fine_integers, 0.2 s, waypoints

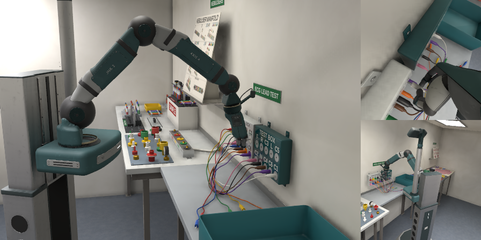R 580 282 185, 1 65 -76, 26 -73 -63, 0, tips 17 35 106, 19 56 108, 7 45 63. Base. Camera 652 -1091 575, -21 95 -22, 98 22 0
58005,28157,18537,-24147,-3214,-1308,19,1701,3506,10584,1854,5587,10791,688,4464,6339,0,0,0

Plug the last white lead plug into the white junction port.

58036,28168,18552,-24141,-3222,-1320,0,1764,4169,10283,1953,4910,10405,685,4467,6329,4,1,0
